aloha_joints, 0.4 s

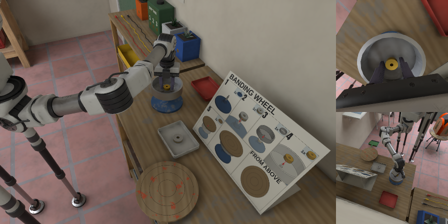R joints 17 106 -95 81 -73 88 166, 773 240 101, 0 -1 -100, 98 -21 0, 39. Torso joints 569. Base. Camera 680 -591 766, 8 70 -71, 99 -12 0
[0.291, 1.853, -1.654, 1.417, -1.281, 1.540, 2.889, 0.36, 0.569, 0.000, 0.000, 0.000]

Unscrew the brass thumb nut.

[0.292, 1.853, -1.654, 1.418, -1.281, 1.540, 2.887, 0.00, 0.569, 0.000, 0.000, 0.000]
